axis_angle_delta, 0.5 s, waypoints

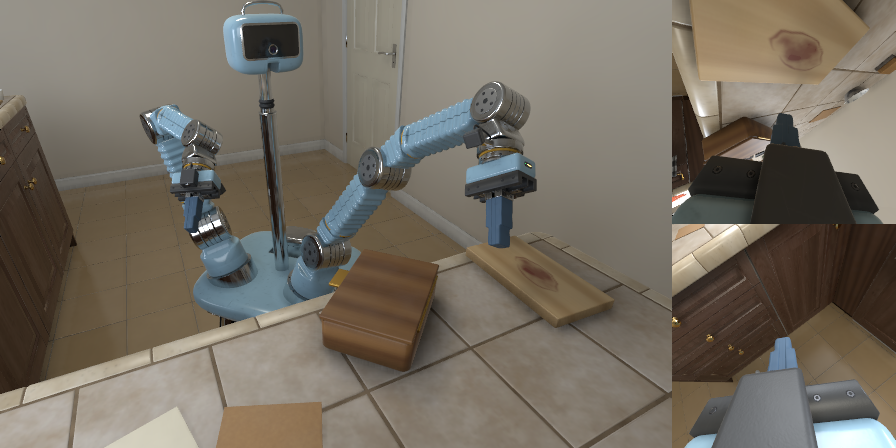R 384 26 908, 74 29 -61, 30 -95 -9, 0. L 403 628 1003, 69 12 -72, 41 75 52, 0. Camera 975 576 1320, -82 -30 -48, -34 94 -1

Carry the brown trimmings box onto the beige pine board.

right position: 3.8 20.6 1.2; rotation: 0.26 -0.92 0.29 31.3; gripper: 0.0
left position: 5.1 -2.3 -1.8; rotation: -0.95 -0.30 0.03 32.0
